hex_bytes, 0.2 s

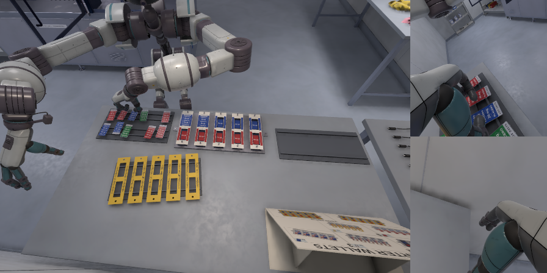R -595 601 290, 0 100 0, -44 0 -90, 119, tips 21 -14 152, 30 130 154, 6 130 155. L -400 711 655, 0 100 0, 99 0 -17, 20, tips 24 -30 134, 25 -87 136, 9 -54 93. Base. Camera 761, -2 82 57, 100 3 0

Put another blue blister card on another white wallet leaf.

80080080080080080000080080080080080080080080080080480B9157F57F7802D50800800800800800800800800800800800800
